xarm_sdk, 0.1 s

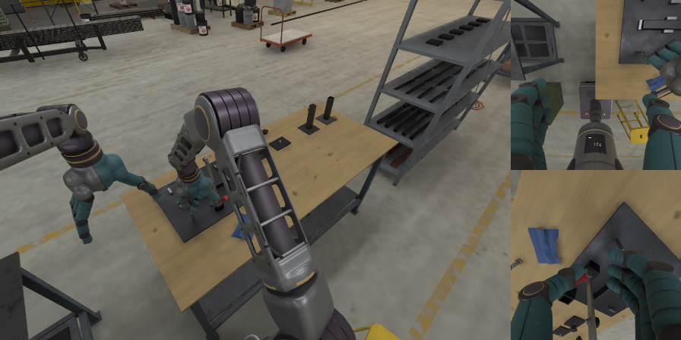R 740 -304 1077, 8 -14 -99, 78 63 -2, 50, tips 0 -41 232, 37 38 235, 0 38 235, -37 37 235. L 696 -4 1336, -1 0 -100, 0 -100 0, 202, tips 0 120 232, 37 -117 234, 0 -117 234, -37 -117 234. Camera 42 -53 1991, 55 -46 -70, -63 -77 0
right.set_servo_cartesian([740.4, -304.4, 1077.2, -178.6, 8.8, 129.0])
right.set_gripper_position(210)
right.move_thumb(0.0, -40.5, 231.8)
right.move_index(36.8, 37.5, 234.7)
right.move_middle(0.0, 37.7, 234.9)
right.move_ring(-36.8, 37.4, 234.8)
left.set_servo_cartesian([695.9, -3.7, 1336.2, -179.9, 0.3, -0.1])
left.set_gripper_position(850)
left.move_thumb(0.0, 119.6, 231.8)
left.move_index(36.8, -116.9, 234.5)
left.move_middle(0.0, -116.9, 234.5)
left.move_ring(-36.8, -116.9, 234.5)

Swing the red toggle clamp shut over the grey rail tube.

right.set_servo_cartesian([692.7, -321.0, 1084.4, -175.7, 6.1, 138.1])
right.set_gripper_position(212)
right.move_thumb(0.0, -41.2, 231.9)
right.move_index(36.9, 37.8, 234.7)
right.move_ring(-36.9, 36.9, 235.0)
left.set_servo_cartesian([696.2, -3.7, 1336.3, -179.9, 0.1, 0.0])
